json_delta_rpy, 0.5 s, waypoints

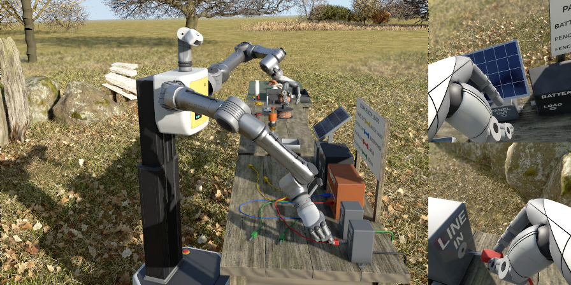R 790 -454 65, 56 14 -82, 24 -97 0, 2, tips 16 37 133, 17 63 135, 7 48 68, -11 47 60. L 498 338 373, 13 -21 -97, -85 -53 0, 17, tips 15 -27 134, 16 -74 135, 7 -47 80, -11 -44 71. Base. Camera 873 -1774 812, -34 89 -29, 94 35 -2

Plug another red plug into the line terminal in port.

{"right": {"position": {"x": 19.2, "y": 5.7, "z": -1.0}, "rotation": {"roll": 0.0, "pitch": 0.0, "yaw": 0.1}, "grip": 0.00, "thumb": {"thumb_x": 4.0, "thumb_y": 33.9, "thumb_z": -16.0}, "index": {"index_x": 6.9, "index_y": -34.0, "index_z": -18.0}, "middle": {"middle_x": -0.1, "middle_y": 0.0, "middle_z": 0.3}, "ring": {"ring_x": 0.1, "ring_y": -0.6, "ring_z": -0.1}}, "left": {"thumb": {"thumb_x": 0.1, "thumb_y": -0.2, "thumb_z": 0.2}, "index": {"index_x": 0.0, "index_y": 0.1, "index_z": -0.8}, "middle": {"middle_x": -0.1, "middle_y": -0.2, "middle_z": 0.2}, "ring": {"ring_x": 0.0, "ring_y": 0.0, "ring_z": -0.2}}, "base": {"forward": 0.0, "left": -0.2, "turn_left": 0.0}}
